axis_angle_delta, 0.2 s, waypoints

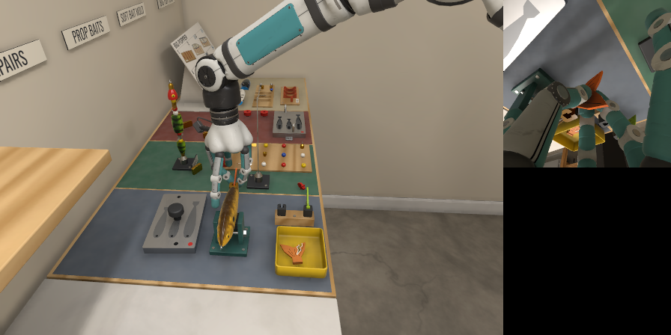R 700 21 86, -12 5 -99, -91 -41 9, 1, tips 0 -6 145, 89 -29 145, 6 8 148, -6 8 148, -89 -29 146. Base. Camera 368 517 529, 41 -72 -56, -88 -48 -3

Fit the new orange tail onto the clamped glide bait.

position: 0.0 0.0 0.0; gripper: 0.0; thumb: 0.0 -0.1 0.0; index: 0.0 0.0 0.0; middle: 0.0 0.1 0.0; ring: 0.0 0.1 0.0; little: 0.0 0.0 0.0
base: 0.0 0.0 0.0
